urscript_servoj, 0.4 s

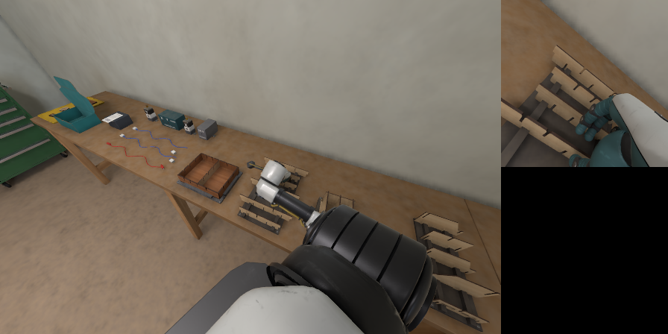R joints -13 37 113 -1 -90 80, 338 -469 73, 0 0 -100, 36 -93 0, 25, tips 15 27 124, 24 67 125, 6 67 125, -10 40 66, -21 39 59. Torso joints 450. Base. Head -42 46. Camera 50 -58 704, 52 -46 -72, -66 -75 0
servoj([-0.2277, 0.6402, 1.9751, -0.0162, -1.5719, 1.4012])
rq_move(188)
set_thumb([0.015, 0.027, 0.124])
set_index([0.024, 0.067, 0.125])
set_middle([0.006, 0.067, 0.125])
set_ring([-0.010, 0.040, 0.066])
set_little([-0.021, 0.039, 0.059])
set_torso([0.450])
set_base([0.000, 0.000, 0.0000])
set_head([-0.7249, 0.8084])

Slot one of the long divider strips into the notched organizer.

servoj([-0.2255, 0.6026, 1.9312, -0.0504, -1.5295, 1.3875])
rq_move(219)
set_thumb([0.015, 0.033, 0.124])
set_index([0.024, 0.060, 0.125])
set_middle([0.006, 0.061, 0.125])
set_ring([-0.010, 0.040, 0.065])
set_base([0.000, 0.000, 0.0001])
set_head([-0.7237, 0.8084])
